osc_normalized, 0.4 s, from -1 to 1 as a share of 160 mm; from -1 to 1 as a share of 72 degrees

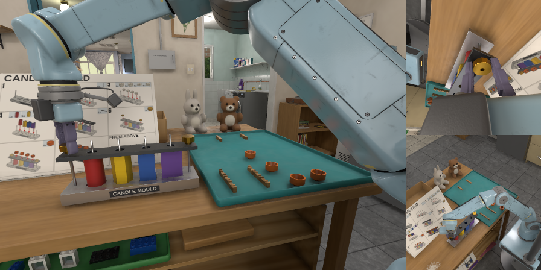R 393 485 114, -1 0 -100, 76 64 0, 29. Base. Camera -26 321 232, 94 -23 -25, -24 -97 -1

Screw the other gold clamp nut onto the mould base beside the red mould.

[-0.017, 0.067, -0.001, -0.002, 0.000, -0.640, 0.35, 0.000, 0.000, 0.000]
